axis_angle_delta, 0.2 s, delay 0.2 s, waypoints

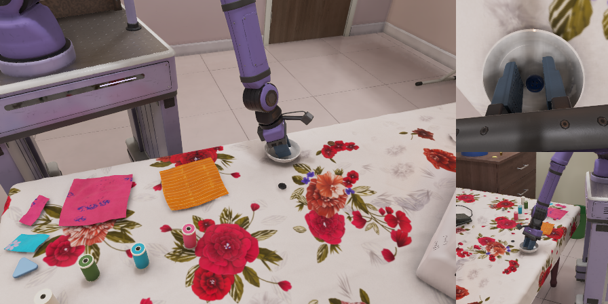R 652 475 27, 25 34 -91, 80 -60 -1, 26. Camera 1219 -46 639, -67 39 -64, 50 87 0

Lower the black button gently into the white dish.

position: 0.1 -0.1 0.9; rotation: 0.27 -0.09 -0.96 0.9
